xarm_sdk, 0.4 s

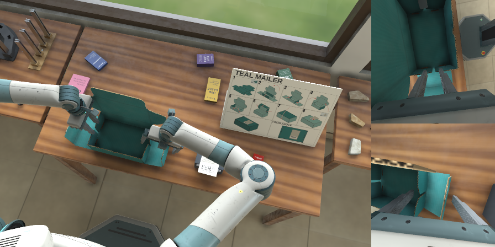R 554 -101 52, 0 27 -96, -1 -96 -27, 128. L 557 182 89, -1 -9 -100, -100 1 1, 39. Base. Camera 174 -322 1368, 36 10 -93, 25 -97 0
right.set_servo_cartesian([554.4, -100.5, 52.1, -164.2, 0.1, -0.3])
right.set_gripper_position(847)
left.set_servo_cartesian([556.5, 181.7, 88.5, 179.4, -5.0, -90.3])
left.set_gripper_position(260)
base.move(0.0, 0.0, 0.0)

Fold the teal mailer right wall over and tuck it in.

right.set_servo_cartesian([554.8, -75.7, 51.5, -163.1, 0.3, -0.3])
left.set_servo_cartesian([555.9, 182.8, 78.4, 179.1, -4.9, -90.1])
left.set_gripper_position(274)
